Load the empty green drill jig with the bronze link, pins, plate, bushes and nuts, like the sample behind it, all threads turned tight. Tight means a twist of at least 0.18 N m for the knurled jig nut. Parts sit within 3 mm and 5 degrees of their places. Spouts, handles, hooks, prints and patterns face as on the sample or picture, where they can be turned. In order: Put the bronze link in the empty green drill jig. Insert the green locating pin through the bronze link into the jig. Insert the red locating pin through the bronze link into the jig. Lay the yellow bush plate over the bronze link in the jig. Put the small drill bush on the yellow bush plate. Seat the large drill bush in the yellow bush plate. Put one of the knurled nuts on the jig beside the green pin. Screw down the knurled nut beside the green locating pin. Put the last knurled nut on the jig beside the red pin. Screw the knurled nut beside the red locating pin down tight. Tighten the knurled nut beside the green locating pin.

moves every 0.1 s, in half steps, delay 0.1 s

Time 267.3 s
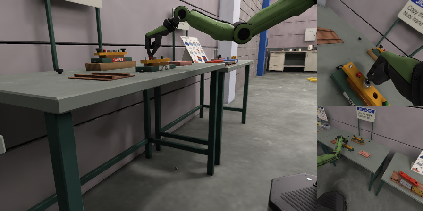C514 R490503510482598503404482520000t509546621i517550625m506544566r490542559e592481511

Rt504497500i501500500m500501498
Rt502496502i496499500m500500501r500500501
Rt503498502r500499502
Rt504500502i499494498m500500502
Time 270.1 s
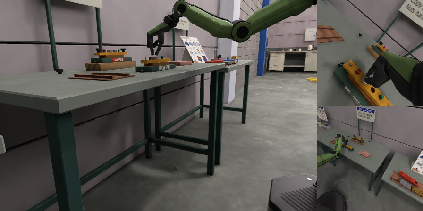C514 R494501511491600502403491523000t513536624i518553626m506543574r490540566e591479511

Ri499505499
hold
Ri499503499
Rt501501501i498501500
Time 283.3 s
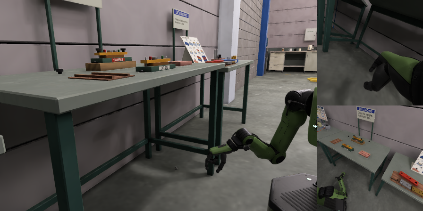C514 R563643492472595487405474515022t515522624i515573626m506544574r490540566e656642526

R500544500e500544500
R500536498e496544499
R500524498e491536498
hold
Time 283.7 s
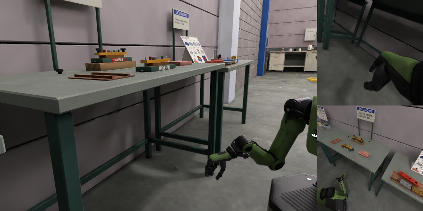C514 R563652492472595487405474515022t515522624i515573626m506544574r490540566e655651526

R500502500
hold
hold
hold
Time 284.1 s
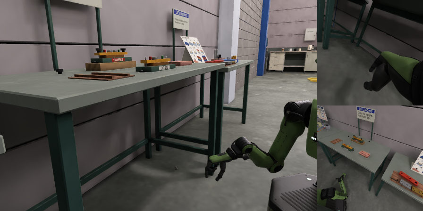C514 R563653492472595487405474515022t515522624i515573626m506544574r490540566e655654525

hold
B503500495
B509500486
B517500476
R500502502 B524499467
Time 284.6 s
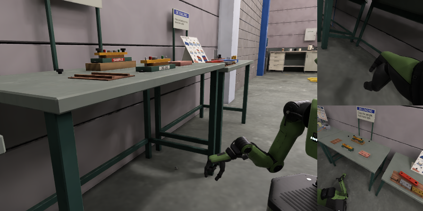C514 R562653494472595488405474517022t515522624i515573626m506544574r490540566e654654526

B530499458
B535498450
B540498443
B545497437
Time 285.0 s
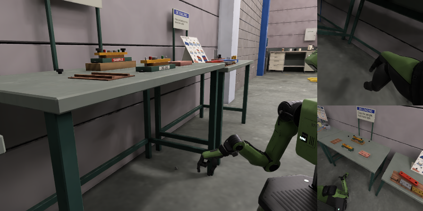C514 R553653510470595492408474530022t515522624i515573626m506544574r490540566e649653529

B550497432
R501500502 B553497427
B554496423
B556496419
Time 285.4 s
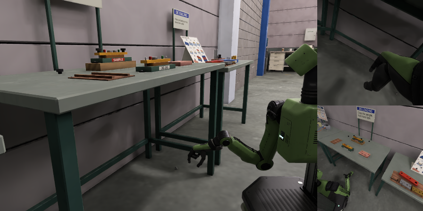C514 R545653532469595498415474546022t515522624i515573626m506544574r490540566e643653532

B557496420
B557496421
B556495421
B555496423
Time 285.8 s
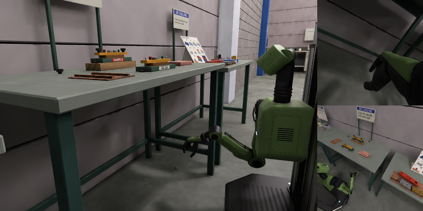C514 R541653563470595505429474566022t515522624i515573626m506544574r490540566e637653539

B552496429
R500500500 B548496433
B544497438
B540497446
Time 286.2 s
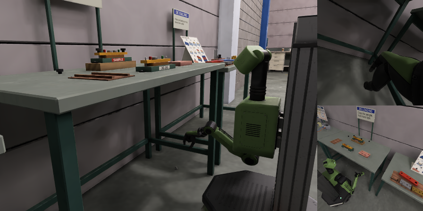C514 R545654591472595512446474580022t515522624i515573626m506544574r490540566e632653547

B535498453
B528498461
B522498470
R500498500 B516499478
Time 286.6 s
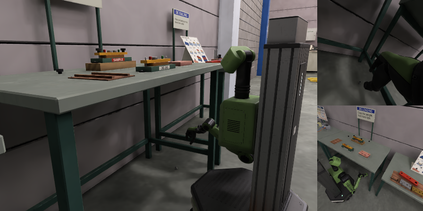C514 R550654609474595516458474587022t515522624i515573626m506544574r490540566e630653552

R498500499 B509499489
hold
hold
hold
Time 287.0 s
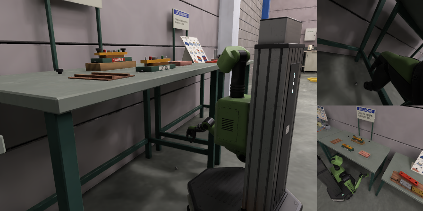C514 R551654614474595517461474589022t515522624i515573626m506544574r490540566e629654554

hold
hold
hold
hold
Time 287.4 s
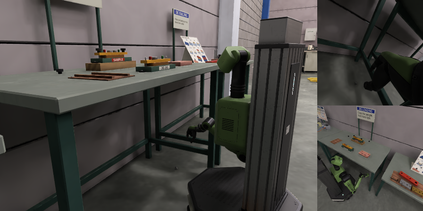C514 R552654614474595517462474589022t515522624i515573626m506544574r490540566e629653554

hold
R494510504499502504500 B500500500
R488522508495504507500
R478540518491508512500
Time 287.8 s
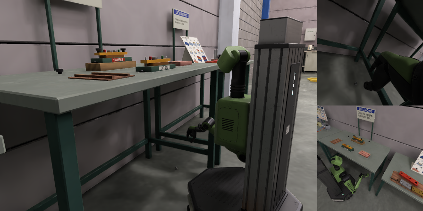C514 R552654615473595517463474589022t515522624i515573626m506544574r490540566e629654554

R471556525490510515500
R465570532487512518500
R462576533485514522500
R460576532485516522500
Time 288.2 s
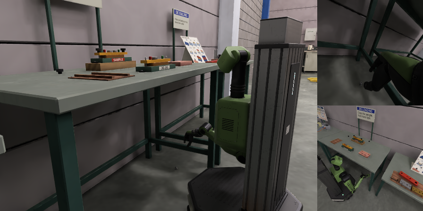C514 R545666619465593511471478593022t515522624i515573626m506544574r490540566e626655551

R462576533485516522500
R461576535487516523500
R462578533487516523500
R462576533485516522500
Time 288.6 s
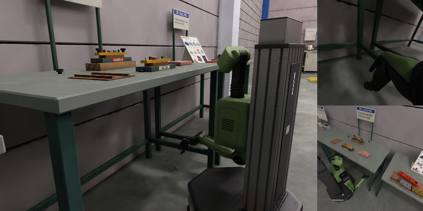C514 R535685627448586505487486598022t515522624i515573626m506544574r490540566e617655551

R462576533485516522500
R464572533486516520500
R470564529489514519500
R477546521491510514500
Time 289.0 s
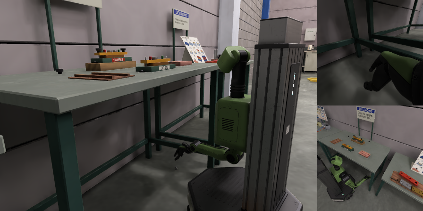C514 R527699633437578503499495600022t515522624i515573626m506544574r490540566e609655554

R488528515495506507500
R496512509499504504500
hold
R502500501500500500500
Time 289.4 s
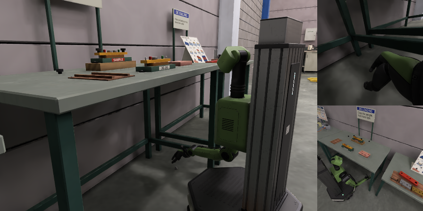C514 R523706636432573503505500600022t515522624i515573626m506544574r490540566e604653558

hold
hold
R500508500e500510500
R500524500e500524500
R500532500e500534500
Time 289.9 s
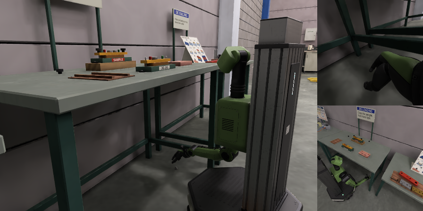C514 R523707636432573503505500600022t515522624i515573626m506544574r490540566e604655558

R500526500e500530500
R500514500e500516500
hold
hold
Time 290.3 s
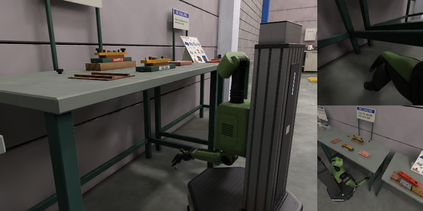C514 R523712636432573503505500600022t515522624i515573626m506544574r490540566e604659558

hold
hold
R505504508500502500500
R513508518500504500500
R519514524500504500500
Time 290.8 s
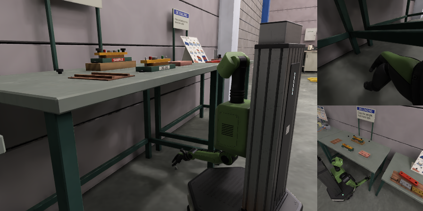C514 R524713637432573504506500600022t515522624i515573626m506544574r490540566e604659558

R525518531500506500500
R527520536500508500500
R525518535500506500500
R522514527500506500500
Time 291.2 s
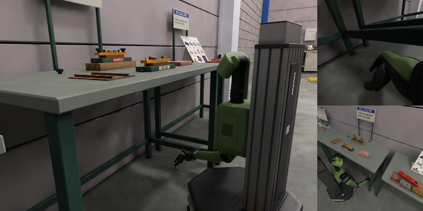C514 R529716644432573507510500599022t515522624i515573626m506544574r490540566e604658562

R516510521500504500500
R510506512
hold
hold
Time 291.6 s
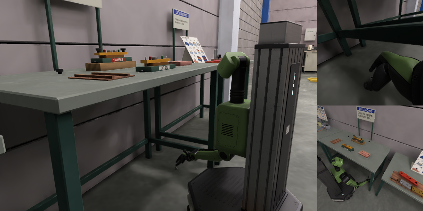C514 R532718647432573509512499599022t515522624i515573626m506544574r490540566e604656566

hold
R500504500
R500512500e500514500
R500520500e500524500
R500518500e503522499
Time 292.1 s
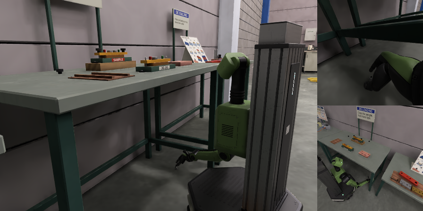C514 R532720647432573509512499599022t515522624i515573626m506544574r490540566e604657566

hold
hold
hold
hold
R499506508t500501500
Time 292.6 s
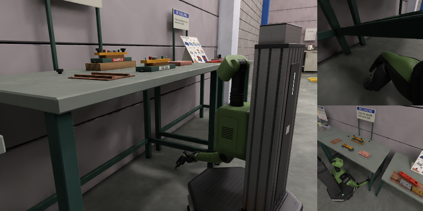C514 R532722648432573509512499599022t515522624i515573626m506544574r490540566e604660566

R498512516500502500500t501506499i501495499m500500499r500500499
R498514523t500502500i500498500m500500501r500501500
R498516527500502500500t501505499i501496499m500500499r500500499
R499520525500502500500t500499501i500500501m500500501r500500501
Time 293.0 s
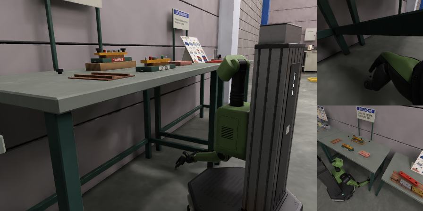C514 R531724651432573510514499599017t515525624i515571625m506543574r490540566e599656571

R500522517t500504500i500497500m500500499r500500499
R499520508t501509498i501491498m500500497r500500497
R501518503t500498500i500501500m500500501r500501500
R502516501i499504501m500500501r500500501
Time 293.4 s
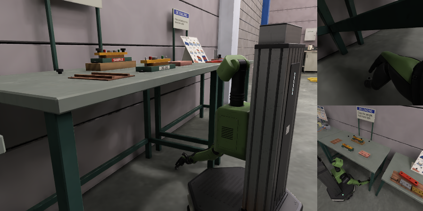C514 R531729654433573510515499599008t516531623i516565624m506543572r490540564e592652576

R500512500m500500502
R500506500498500499500
hold
R500500500500500500500
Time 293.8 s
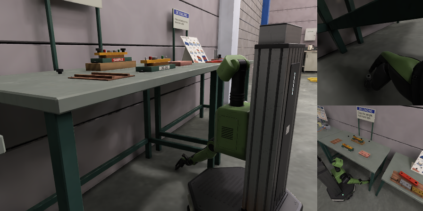C514 R531731654433573510515500599018t515524624i515571626m506543574r490540566e589649579

hold
hold
R500498500
R500496500
hold
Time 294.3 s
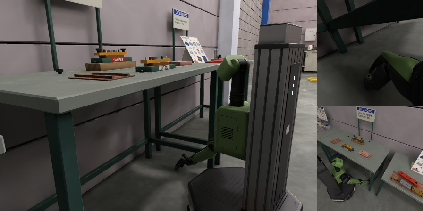C514 R531731654433573510515500599018t515524624i515571626m506543574r490540566e590649578

hold
hold
Rt500505500i500494500
hold
Rt500505500i500494500
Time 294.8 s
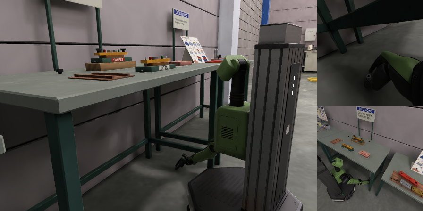C514 R531731654433573510515500599017t515525624i515570626m506543574r490540566e590650578

Rt500504500i501494500
Rt500504500i501494500
Ri501494500
Rt500504500i500494500
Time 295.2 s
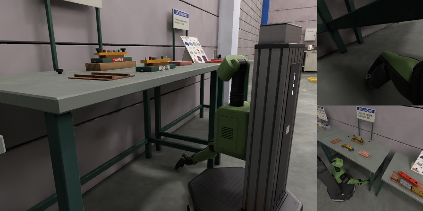C514 R531731654433573510515500599007t515531624i516562626m506543574r490540566e590650578

Rt500502500i500498499
Rt500504499i500495498
Rt500508497i501491496m500500497r500500498
Rt501512496i502487496r500500497
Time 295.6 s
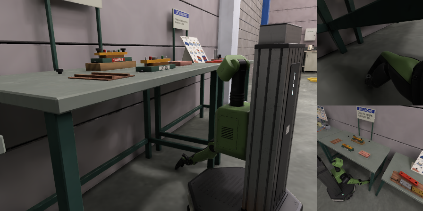C514 R531731654433573510515500599004t515532625i516559626m506543574r490540566e590650578

Ri502488496m500500497
Rm500500497r500500497
Rm500500497r500500497
Rm500500497
